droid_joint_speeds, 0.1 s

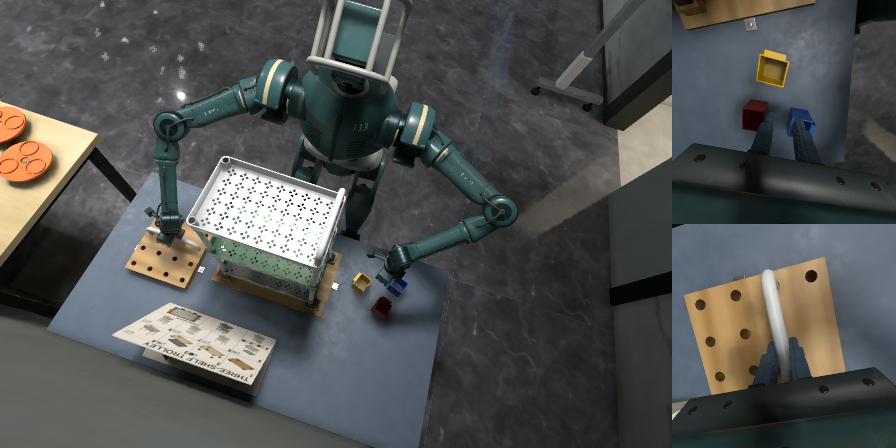R joints 75 54 -123 69 75 -52 -60, 448 -508 701, 0 -33 -94, -100 0 0, 16. L joints 88 64 -123 115 -107 60 -56, 360 295 791, 0 0 -100, -92 38 0, 26. Torso joints 395. Base. Camera 763 111 1949, -42 -3 -91, -30 95 10

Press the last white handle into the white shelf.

[0.04, 0.26, 0.37, 0.29, -0.21, -0.34, -0.05, 0.99, 0.02, 0.01, 0.00, 0.01, 0.01, 0.02, 0.00, 0.77, -0.007, 0.000, 0.000, 0.00]
